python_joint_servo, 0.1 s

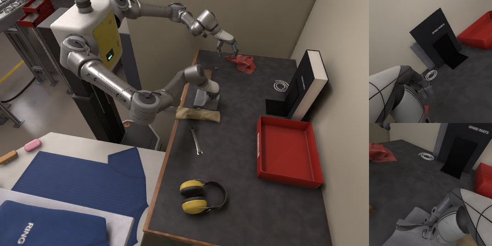R joints 70 42 -84 106 45 -56 93, 657 -13 973, -15 28 -95, 99 9 -13, 0, tips 17 44 135, 27 55 136, 6 55 136, -11 51 132. L joints 55 50 -49 111 37 -77 59, 724 192 1100, 14 -1 -99, -99 9 -14, 55, tips 13 -16 134, 25 -86 136, 7 -87 135, -11 -87 131. Torso joints 808. Base. Camera 689 -902 1820, -12 61 -78, 98 19 -1
right.servo_j([1.221, 0.742, -1.458, 1.855, 0.784, -0.984, 1.629])
right.gripper.move(0.000)
right.move_thumb(0.017, 0.044, 0.135)
right.move_index(0.027, 0.055, 0.136)
right.move_middle(0.006, 0.055, 0.136)
right.move_ring(-0.011, 0.051, 0.132)
left.servo_j([0.954, 0.879, -0.856, 1.932, 0.638, -1.346, 1.035])
left.gripper.move(0.055)
left.move_thumb(0.013, -0.016, 0.134)
left.move_index(0.025, -0.086, 0.136)
left.move_middle(0.007, -0.087, 0.135)
left.move_ring(-0.011, -0.087, 0.131)
torso.move(0.808)
base.move(0.000, 0.000, 0.000)

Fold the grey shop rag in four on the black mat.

right.servo_j([1.243, 0.722, -1.458, 1.786, 0.907, -0.959, 1.557])
right.move_thumb(0.021, 0.073, 0.123)
right.move_index(0.020, 0.037, 0.128)
right.move_middle(0.006, 0.046, 0.132)
left.servo_j([0.954, 0.879, -0.856, 1.932, 0.639, -1.346, 1.036])
left.move_middle(0.006, -0.087, 0.136)
left.move_ring(-0.011, -0.086, 0.131)
